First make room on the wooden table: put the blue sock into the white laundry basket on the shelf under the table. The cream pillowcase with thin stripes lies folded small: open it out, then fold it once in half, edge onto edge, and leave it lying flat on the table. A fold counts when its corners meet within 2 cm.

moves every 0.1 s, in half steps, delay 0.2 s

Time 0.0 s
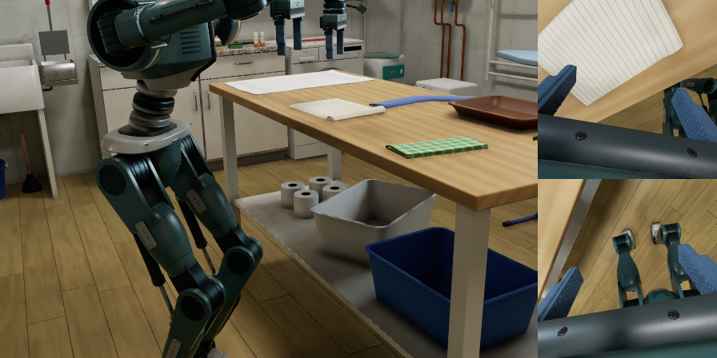C518 R511540629499600499462499407110e485503562 L551555721501600500463501407110e490507766

hold
R494500488500502500500e492492486 L506506502502498496500
R484502466500504500500e480482464 L518514508504494488500
R475504444500508500500e467486442 L528524510506492480500e494522508
R467506430500510500500e461498430 L536532514506490474500e488510506
R463504420500510500500 L542534516508486470500
R459504414500510500500 L544536518510486468500
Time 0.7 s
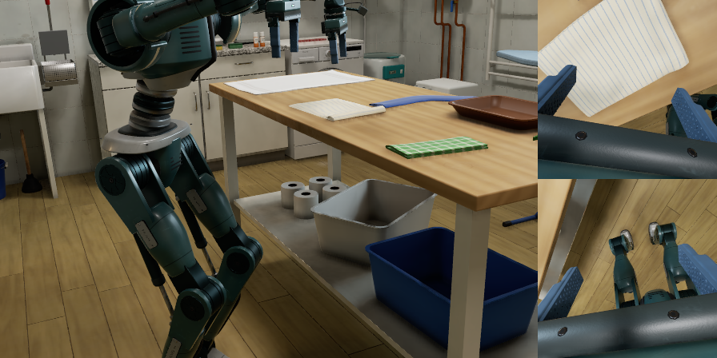C518 R507540620500600499458499409110e481501554 L555559723512599504468508406110e490509766

R459506412500512502500 L544536518510486468500
R459506412500512502500 L544532520508486468500
R459506412500512500500 L544530520508486468500
R459506412500512500500 L546528522508486468500
R459506410498512500500e413512443 L554528525504484474500
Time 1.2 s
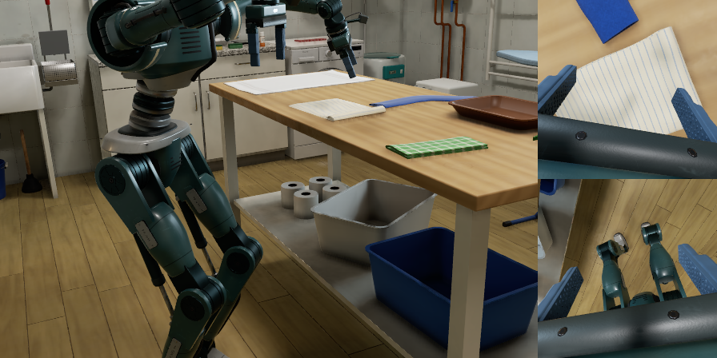C518 R496542597500600500449500414110e465504533 L568568728539591515485523404110e488508767

R461506412498510502500e411512451 L562526531498480480500
R461504414500510502500e410520457 L572526539492474484500
R461504412500512500500e406518465 L583524547488470488500
R463506418498512500500 L585520551486470490500
R465506426498510500500 L587518553486470490500
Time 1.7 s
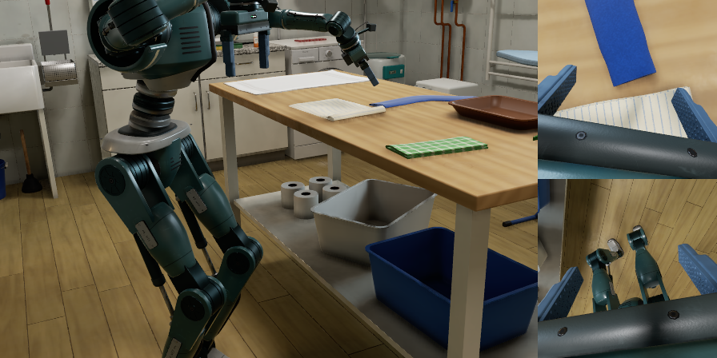C518 R484543572500600500440500420110e441510518 L585576737553581524510522403110e492525766

R473504440500508500500 L587518553484468490500
R479502452500506502500 L587518551484468490500
R488502472 L576518545486472492500
R496502490498502500500 L562520537488476492500
R500500498 L544524528492484494500
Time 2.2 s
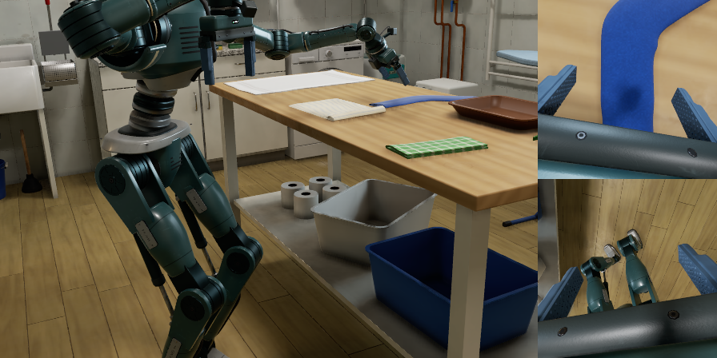C518 R476545555500600500434500425110e420514513 L608582751552581527539506408110e505547753

R500500500500500500500 L530530518
L518536512500498498500
L512540508
L508540504
L508538504
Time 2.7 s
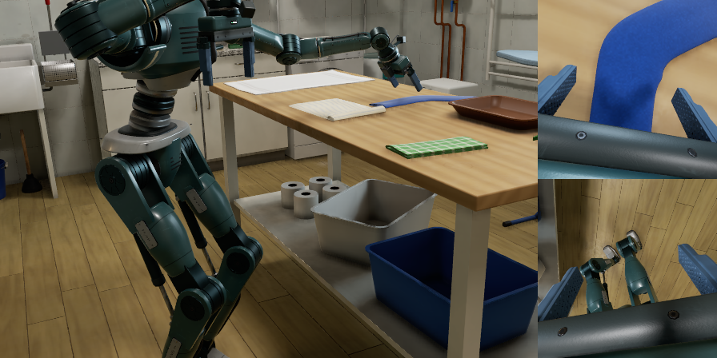C518 R476545554500600500433500425110e419514513 L617591757551581528548500412110e514550742

L504528502
L502512500
L500502500
hold
hold
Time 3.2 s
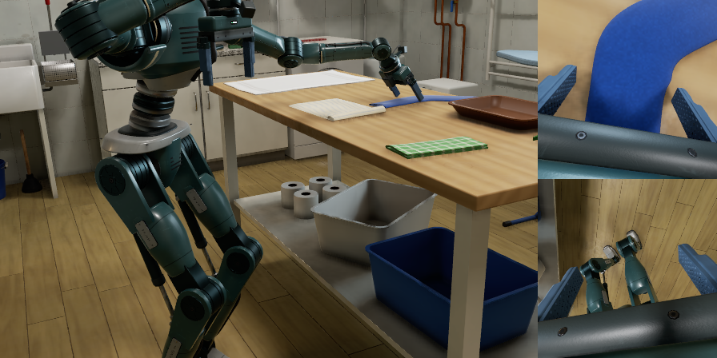C518 R476545555500600500433500425110e419514513 L619598757552581528548500412110e515552739

L500502500
L500508500
L500508500
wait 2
L500504500
L500510500
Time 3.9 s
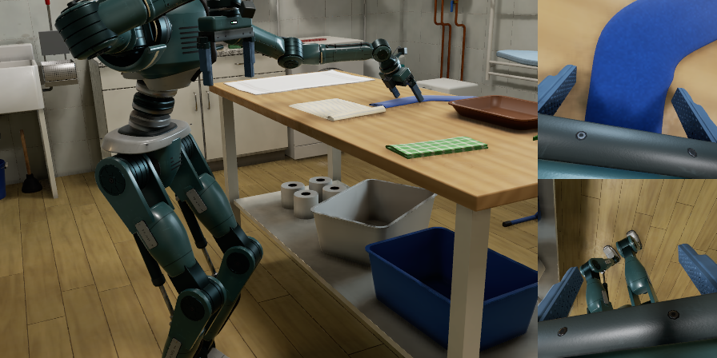C518 R476545555500600500433500425110e419514513 L619599757552581528548500412110e515553738

hold
hold
hold
L500504500498500500460
L500502500498500500460
L502500498498500500460
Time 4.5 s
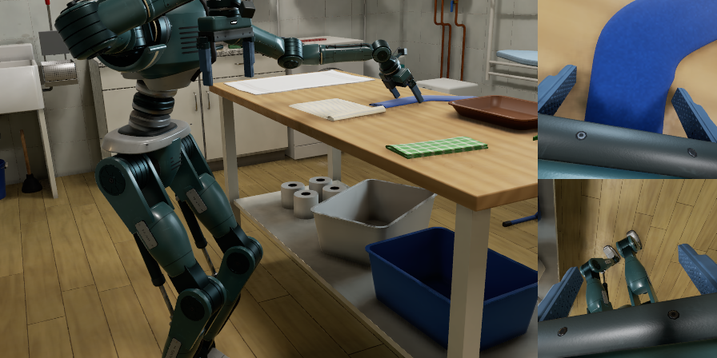C518 R476545554500600500433500425110e419514513 L619599757552581529548501412110e515553738

L502500496498500500460
L502500498498500500460
L500500500498500500490
L500502500500500500490
L500502502500500500490
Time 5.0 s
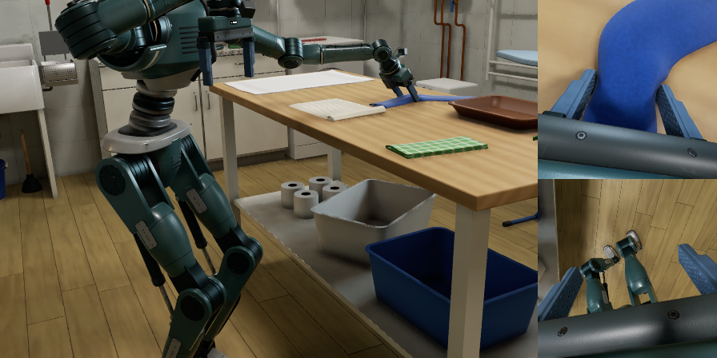C518 R476545555500600500433500425110e419514513 L619599757551581528548500412066e515553738

L500502502500500500490
L502500498500500500490
L502500498500500500490
L500500500498500498490
L500500500498500498490
